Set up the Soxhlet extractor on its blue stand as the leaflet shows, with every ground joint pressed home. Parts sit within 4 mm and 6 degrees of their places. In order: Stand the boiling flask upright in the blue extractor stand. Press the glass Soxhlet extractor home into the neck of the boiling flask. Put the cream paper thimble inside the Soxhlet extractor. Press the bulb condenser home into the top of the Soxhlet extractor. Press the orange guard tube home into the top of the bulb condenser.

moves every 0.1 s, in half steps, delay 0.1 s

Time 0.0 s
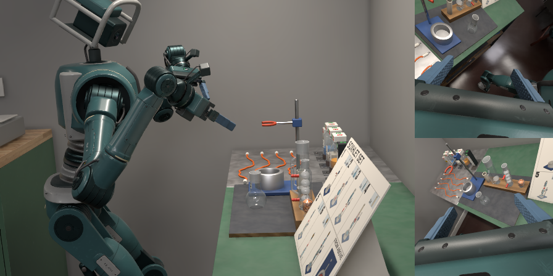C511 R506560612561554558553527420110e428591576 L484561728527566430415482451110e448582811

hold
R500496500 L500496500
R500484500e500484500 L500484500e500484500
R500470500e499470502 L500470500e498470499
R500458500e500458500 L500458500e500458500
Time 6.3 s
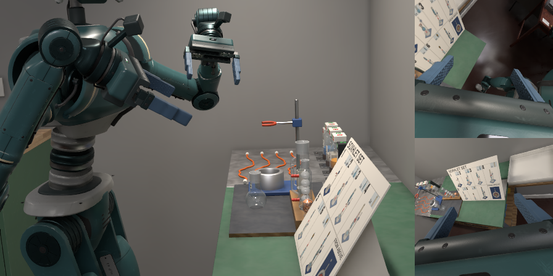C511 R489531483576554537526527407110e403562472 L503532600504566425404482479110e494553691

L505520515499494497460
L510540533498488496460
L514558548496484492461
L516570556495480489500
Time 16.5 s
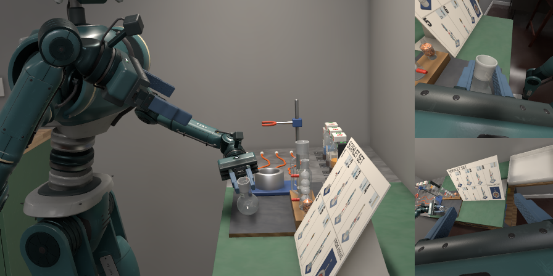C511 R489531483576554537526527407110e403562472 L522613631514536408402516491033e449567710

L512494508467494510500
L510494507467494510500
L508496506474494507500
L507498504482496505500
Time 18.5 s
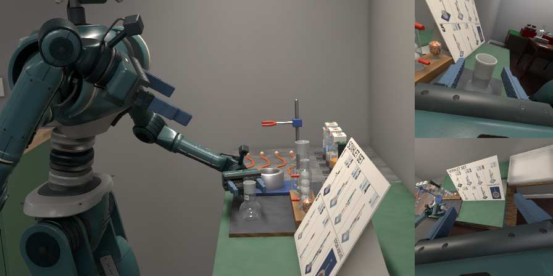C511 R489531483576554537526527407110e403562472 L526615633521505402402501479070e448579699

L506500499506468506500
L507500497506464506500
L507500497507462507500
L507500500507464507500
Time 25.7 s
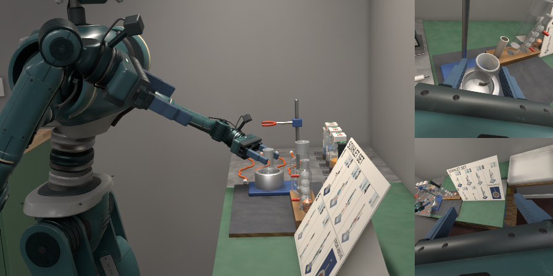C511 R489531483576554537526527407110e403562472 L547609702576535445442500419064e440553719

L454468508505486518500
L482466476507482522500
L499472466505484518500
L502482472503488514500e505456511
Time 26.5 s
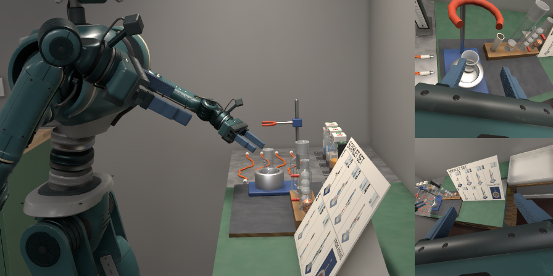C511 R489531483576554537526527407110e403562472 L538599698574555461457494410066e431532725

L503484481502490511500e496502499
L503486481502490511500e500500500
L500486481502490511500e502496501
L502482472503488514500e507502500
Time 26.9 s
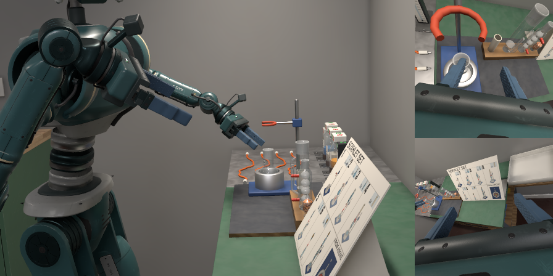C511 R489531483576554537526527407110e403562472 L538596693572561467464492407066e431532725

L503476463506484520500e512510500
L505470460506480523500e524516499
L504468457506476523500e540510500
L503464452507476526500e560490504
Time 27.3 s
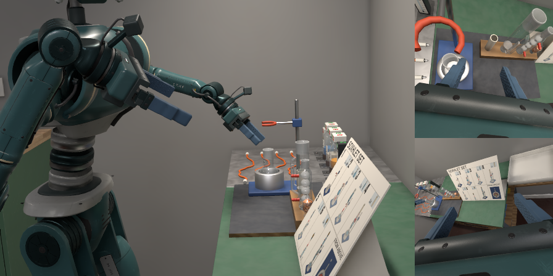C511 R489531483576554537526527407110e403562472 L538591685566572477475491404066e434534725

L501462451507478526500
L504462450507478526500
L509468446506476528500
L522472441507478526500
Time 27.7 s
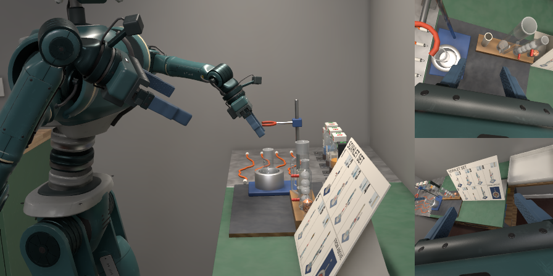C511 R489531483576554537526527407110e403562472 L539583674553584491494494400066e451525725

L543478435506482523500
L560488431504486519500
L571500436502490511500
L567506449501496506500e578462422
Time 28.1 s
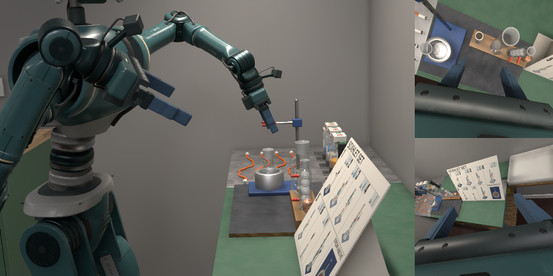C511 R489531483576554537526527407110e403562472 L547578661538593502509498400066e479499711

L553508463
L536506478
hold
hold
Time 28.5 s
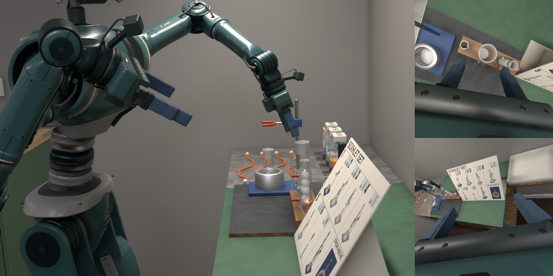C511 R489531483576554537526527407110e403562472 L559580652535594503511499401066e492494697

L500500500
hold
L503508499
L506528502
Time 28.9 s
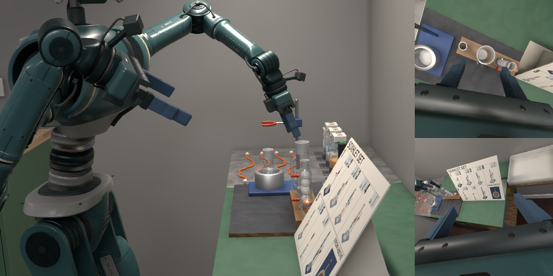C511 R489531483576554537526527407110e403562472 L559580652535593503511499401066e493494697

L511550502500500500491
L514560500
L517562499
L519558500
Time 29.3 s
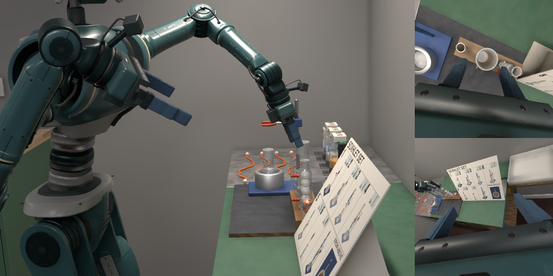C511 R489531483576554537526527407110e403562472 L562589652535593503511499401058e496498694

L516550501e525510469
L513542502e526492457
L512530500e522492459
L506514502e510494478
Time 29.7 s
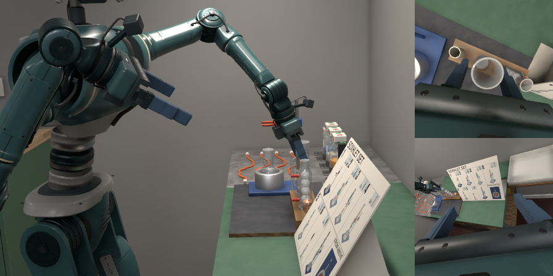C511 R489531483576554537526527407110e403562473 L565600652535593503511499401057e502501687

hold
hold
L500500500500500500460
L501500498500500500460
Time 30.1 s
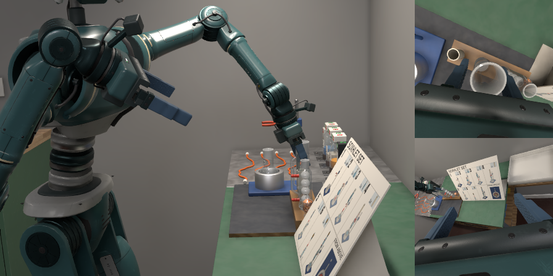C511 R489531483576554537526527407110e403562472 L566602652536593503511499401057e504500684

L500500500500500500460
L500500500500500500460
L500500500500500500461
hold
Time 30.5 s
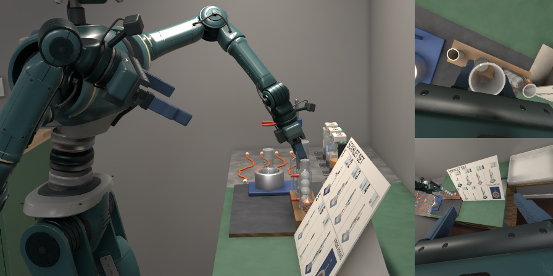C511 R489531483576554537526527407110e403562472 L566602652536593503511499401039e504500684

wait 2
L500476500
L500452500
L500432500
L500420500
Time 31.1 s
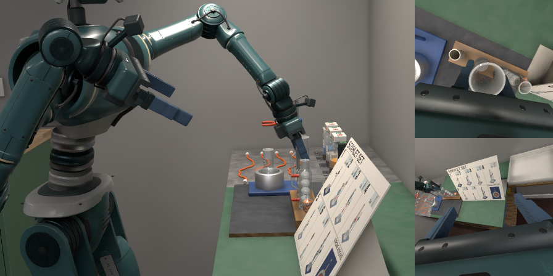C511 R489531483576554537526527407110e403562472 L566597652536593503511499401038e502497685

L499408502
L497400508
L496396514
L494396520
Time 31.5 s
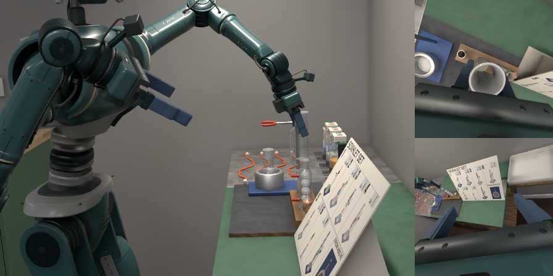C511 R489531483576554537526527407110e403562472 L566578653536593503511499401038e495488690

L491400528e452476536
L485406538e452486540
L479416553
L473426566
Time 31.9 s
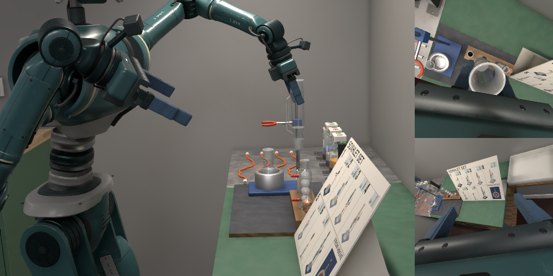C511 R489531483576553537526527407110e403562472 L563555659536593503511499401038e484482698

L470442578500498500500
L466456588
L463470593
L462482595
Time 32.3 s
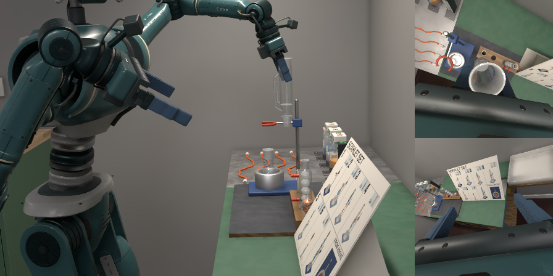C511 R489531483576553537526527407110e403562473 L557542676536593503511498401038e471484709

L462492595e445564550
L463500588
L473504571
L483502548
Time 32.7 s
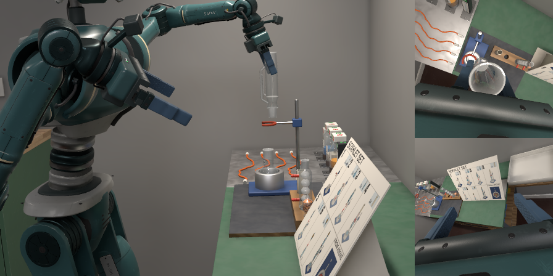C511 R489531483576553537526527407110e403562473 L548539696536593502511498401038e458498720

L492500523
hold
hold
L499516502
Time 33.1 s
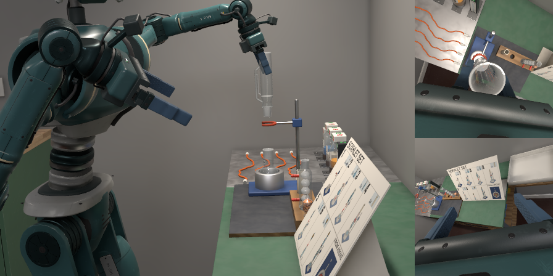C511 R489531483576554537526527407110e403562473 L546540702536593503511499401038e456503722

L496536502502500501500
L497556501
L498568499
L500574500
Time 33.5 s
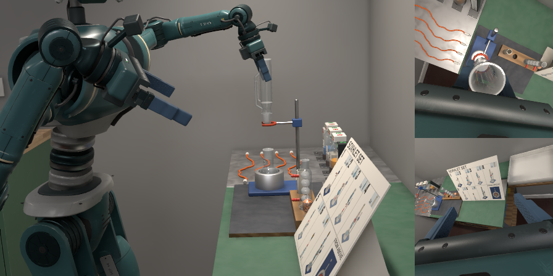C511 R489531483576554537526527407110e403562473 L545547702535593504511500401038e455507723

L498574499
L498558499
L498538499
L498520499
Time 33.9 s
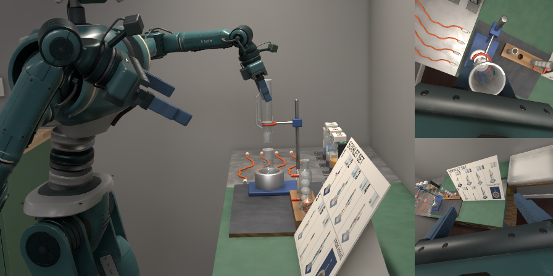C511 R489531483576554537526527407110e403562473 L546562702535593504511500401038e455515724

hold
hold
hold
hold
L502510501
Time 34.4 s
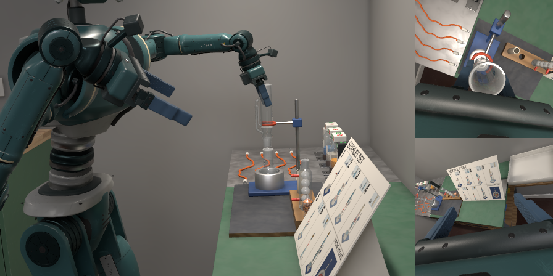C511 R489531483576554537526527407110e403562472 L545565702535593504511500401038e455517724

L502522501
L502530501
L500534500
L500534500501500498500
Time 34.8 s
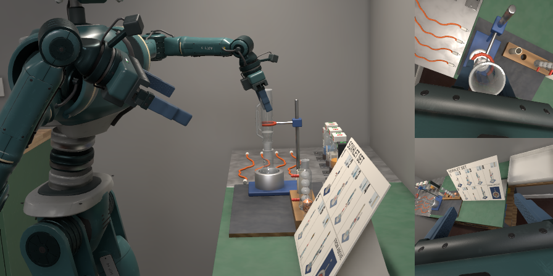C511 R489531483576554537526527407110e403562473 L546570703535593504512499401038e455516724

L500532500
L498526499
L498522499
L499524502
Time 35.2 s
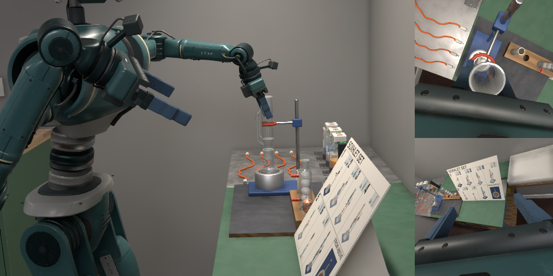C511 R489531483576553537526527407110e403562473 L546575702537593504512500401038e455517724

hold
hold
hold
L497514501
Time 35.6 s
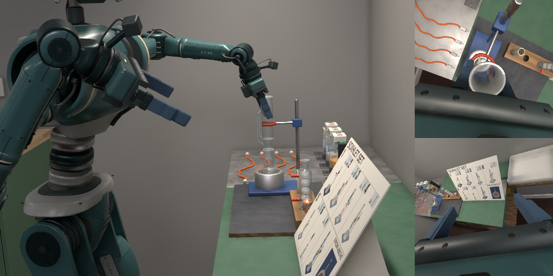C511 R489531483576553537526527407110e403562473 L546575702537593504512500401038e456515724

L497504501
L499494502
L497486501
hold
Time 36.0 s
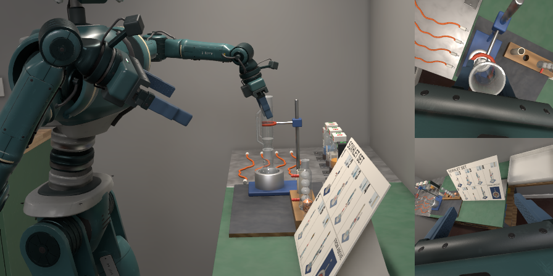C511 R489531483576554537526527407110e403562472 L546574702536593504512500401038e455517724

L498492499
hold
hold
L500502500
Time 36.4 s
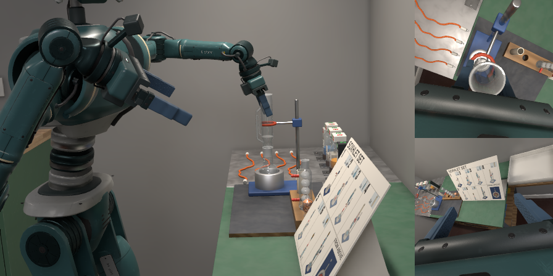C511 R489531483576554537526527407110e403562472 L546573702536593504512500401038e455517724

L502508501
L502510501
L500508500500500500526
hold
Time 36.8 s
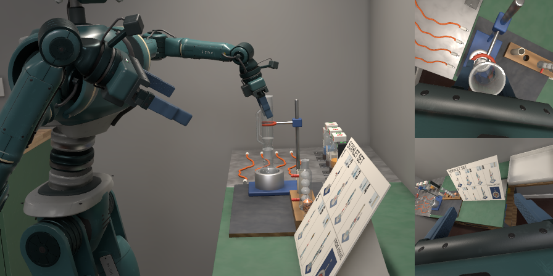C511 R489531483576554537526527407110e403562472 L546575703536593504512500401038e455516724

hold
hold
hold
hold
